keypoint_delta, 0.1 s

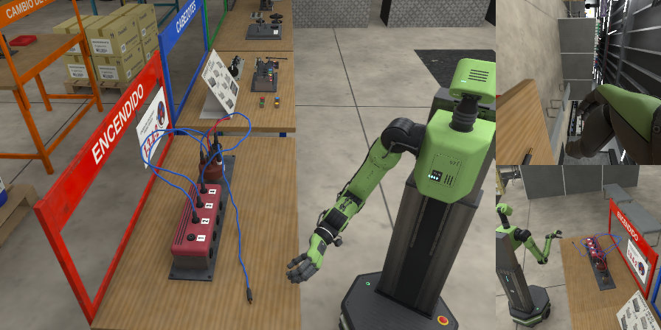R 111 1005 792, -83 54 -15, 3 -23 -97, 49, tips 15 15 124, 21 79 125, 4 79 126, -12 79 121. Base. Camera 1149, -2 59 81, 100 3 0

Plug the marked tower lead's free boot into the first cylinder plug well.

R471499500522524506505521517t500499500i500500500m500501500 B500500500
